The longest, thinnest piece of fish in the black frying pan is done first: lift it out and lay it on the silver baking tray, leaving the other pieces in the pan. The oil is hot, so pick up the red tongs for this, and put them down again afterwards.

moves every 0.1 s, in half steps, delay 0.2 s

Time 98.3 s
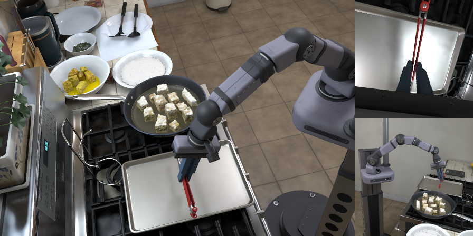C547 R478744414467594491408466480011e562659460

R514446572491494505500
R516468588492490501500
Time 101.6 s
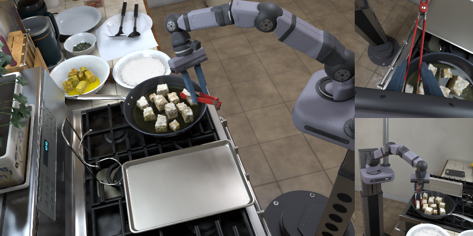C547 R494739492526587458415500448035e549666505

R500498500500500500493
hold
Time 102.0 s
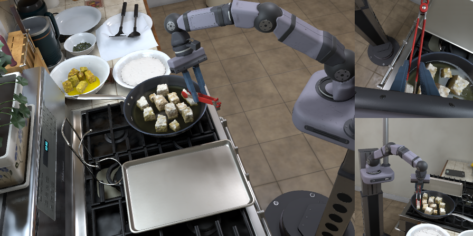C547 R494739493526587458415500448026e549666506

R502468500505500505500
R504456497509500505500
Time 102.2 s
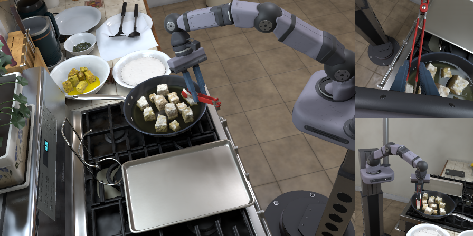C547 R494738493526587458415500448026e549666505

R505450491511500505500
R508446487513500508500
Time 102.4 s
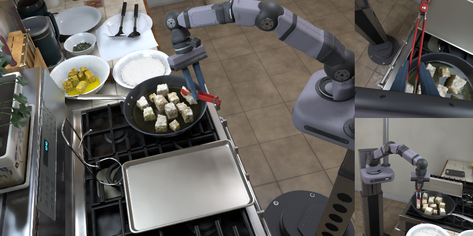C547 R493736493525587458415500448026e550664505

R510450485513500508500
R508456487511500507500
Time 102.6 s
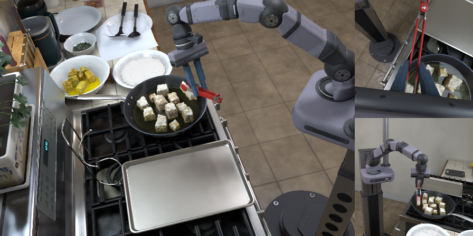C547 R494730492523590463415500448026e553660503

R505470491507500505500
R502486496
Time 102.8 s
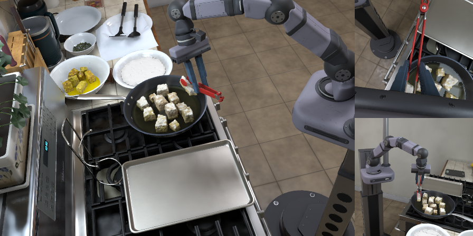C547 R495725491520592467414500448026e556656500

hold
hold
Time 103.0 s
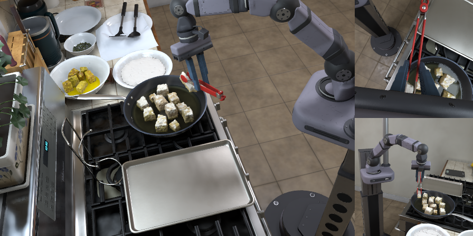C547 R496721489518594471414500448026e559653499

hold
hold
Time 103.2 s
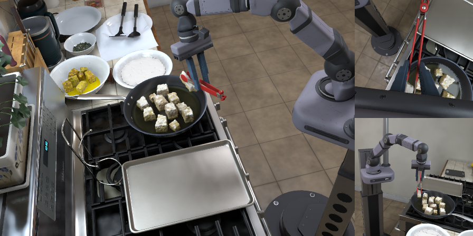C547 R496720489518594471415500448026e559653499

hold
R503498474
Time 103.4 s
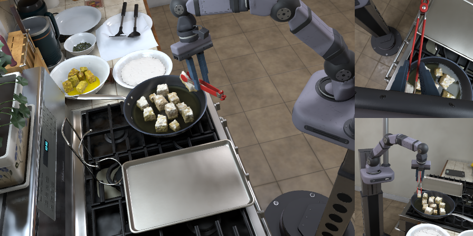C547 R496720489518594471415500448026e559653499

R511498445498502500500
R516498417
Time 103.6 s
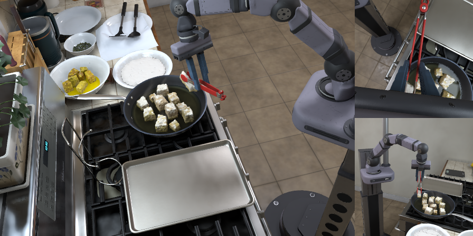C547 R496720489518594471415500448026e559653499

R518498401498502500500
R519498393496504498500
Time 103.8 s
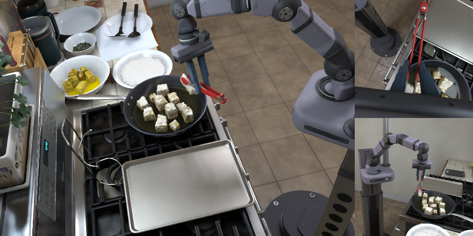C547 R497720483518594470414500449026e560651496

R521498394496504498500
R521498394496504500500
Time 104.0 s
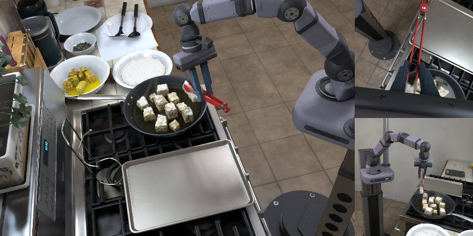C547 R499720472518594470414500449026e562649492

R521498394496502500500
R521498392496502498500
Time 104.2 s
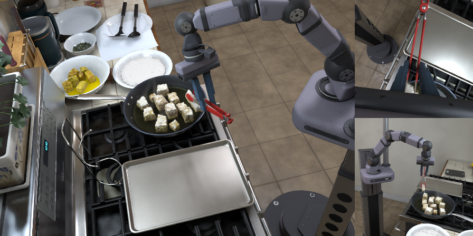C547 R501720461518593468413500451026e564648488

R519498393496504498500
R519502395496504500500
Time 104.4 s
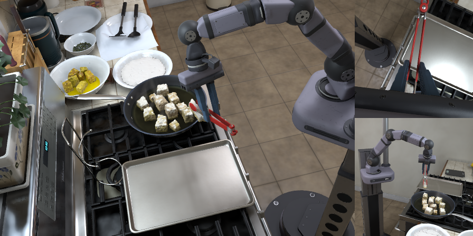C547 R503720449518593467412500452026e565647484

R518508399494504499500
R517522409492506497500
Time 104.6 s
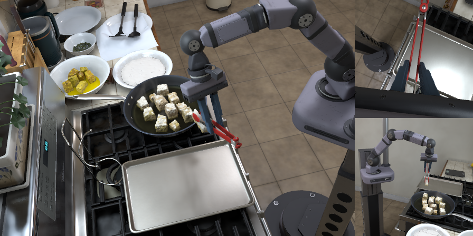C547 R505720437519592466412501453026e566648480

R513536423490508497500
R511548441490510497500
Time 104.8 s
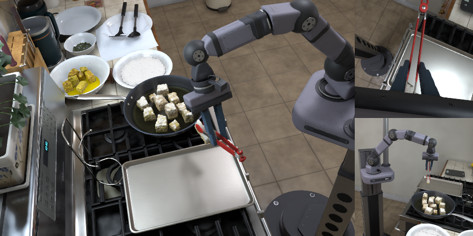C547 R507721426518592464411500454026e566649476

R507552457490510497500
R506550470492508497500
